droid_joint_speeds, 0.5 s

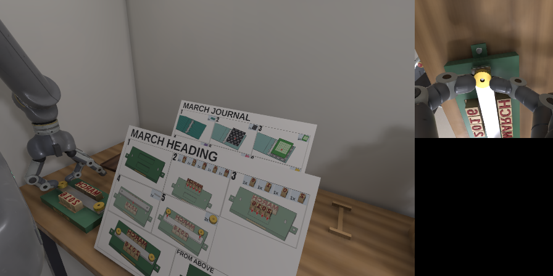R joints -82 47 -22 115 34 29 20, 276 421 840, 0 1 -100, 100 0 0, 17, tips 0 -23 158, 30 110 168, 0 18 160, -30 111 168. Torso joints 839. Base. Camera 159 -292 1265, 67 62 -42, 69 -73 2

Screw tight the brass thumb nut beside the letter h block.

[-0.09, 0.03, -0.12, 0.00, 0.15, 0.08, 0.40, 0.86, 0.000, -0.024, 0.008, 0.000, 0.006, -0.003, 0.000, 0.025, 0.010, 0.000, 0.005, -0.004, 0.000, 0.000, 0.000, 0.000]
